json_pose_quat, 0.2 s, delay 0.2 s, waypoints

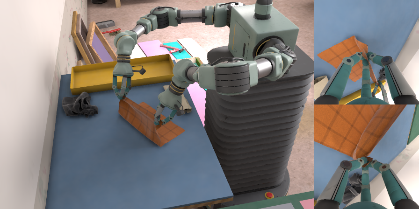R 632 -4 114, 19 55 -82, 72 49 49, 0, tips 0 -7 147, -2 8 146, -8 0 148. L 502 208 123, 48 4 -88, 66 65 39, 0, tips 0 9 148, 6 -4 149, -5 -5 148. Base. Camera 619 1151 961, -10 -78 -62, -98 16 -5
{"right": {"position": [0.632, -0.004, 0.114], "rotation": [0.034, -0.405, -0.863, -0.301], "gripper": 0.000, "thumb": [0.000, -0.007, 0.147], "index": [-0.002, 0.008, 0.146], "middle": [-0.008, 0.000, 0.148]}, "left": {"position": [0.502, 0.208, 0.123], "rotation": [0.215, 0.402, 0.881, 0.123], "gripper": 0.000, "thumb": [0.000, 0.009, 0.148], "index": [0.006, -0.004, 0.149], "middle": [-0.005, -0.005, 0.148]}, "base": [0.000, 0.000, 0.000]}

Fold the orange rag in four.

{"right": {"position": [0.601, -0.024, 0.105], "rotation": [0.044, -0.418, -0.857, -0.296], "gripper": 0.017, "thumb": [0.000, 0.010, 0.137], "index": [-0.018, -0.010, 0.131], "middle": [0.016, -0.009, 0.132]}, "left": {"position": [0.471, 0.190, 0.113], "rotation": [0.211, 0.402, 0.883, 0.120], "gripper": 0.019, "thumb": [0.000, -0.012, 0.136], "index": [-0.018, 0.010, 0.131], "middle": [0.017, 0.010, 0.131]}}
